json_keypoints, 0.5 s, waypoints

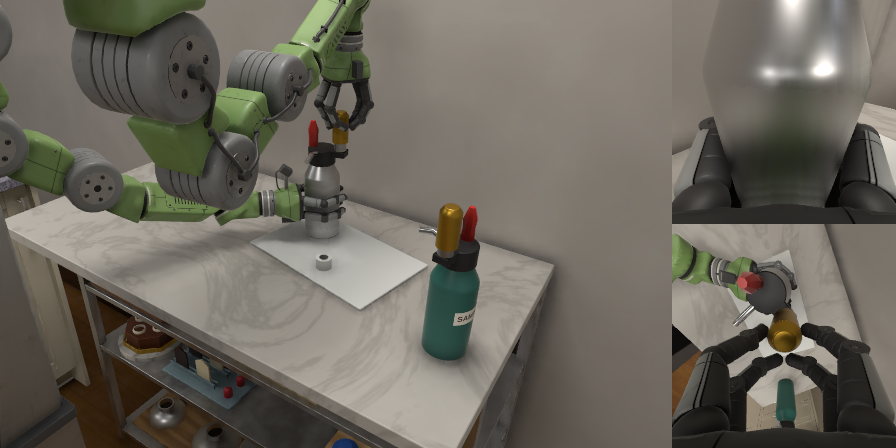R 604 -127 1204, 0 0 -100, 87 -49 0, 34, tips 18 -24 147, 18 26 147, -18 9 141, -18 -9 142. L 637 -101 1010, 68 -73 0, -73 -68 0, 30, tips 19 27 144, 18 -19 143, -18 -20 143, -18 19 143. Base. Camera -293 -674 1556, 74 46 -49, 54 -84 2
{"right": {"points": [603.7, -127.3, 1324.4, 580.1, -113.5, 1204.5, 627.3, -140.2, 1204.3], "thumb": [18.0, -23.8, 147.2], "index": [18.4, 26.4, 147.3], "middle": [-18.4, 8.9, 141.5], "ring": [-18.4, -9.2, 141.7]}, "left": {"points": [554.4, -13.9, 1010.5, 618.3, -118.5, 1010.3, 654.8, -84.2, 1010.2], "thumb": [18.5, 26.8, 143.5], "index": [18.4, -19.3, 142.8], "middle": [-18.4, -19.9, 142.9], "ring": [-18.4, 19.3, 142.9]}, "base": [0.0, 0.0, 0.000]}

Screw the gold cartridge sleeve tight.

{"right": {"points": [623.6, -125.4, 1331.3, 600.1, -142.7, 1211.3, 646.9, -107.4, 1211.4], "thumb": [18.0, -27.7, 146.2], "index": [18.4, 27.5, 146.5], "middle": [-18.4, 26.4, 146.2], "ring": [-18.4, -25.8, 146.0]}, "left": {"points": [553.9, -13.4, 1010.7, 623.1, -113.0, 1010.7, 648.7, -89.0, 1010.6], "thumb": [18.7, -2.0, 130.1], "index": [17.4, 8.7, 132.8], "middle": [-19.4, 9.0, 132.0], "ring": [-19.4, -7.8, 133.8]}, "base": [0.1, 0.0, 0.000]}
